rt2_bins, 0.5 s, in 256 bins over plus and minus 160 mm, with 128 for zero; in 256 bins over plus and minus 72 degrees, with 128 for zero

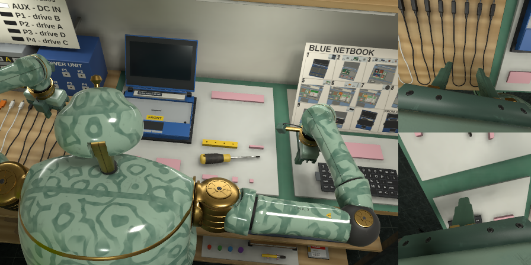R 366 -498 914, 1 0 -100, 100 -1 1, 0. L 417 271 971, 6 0 -100, -18 -98 -1, 52. Base. Camera -251 -205 1842, 60 2 -80, 8 -100 3

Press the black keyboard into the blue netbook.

0 116 95 131 128 128 127 136 128 128 128 128 128 128 135 128 128 128
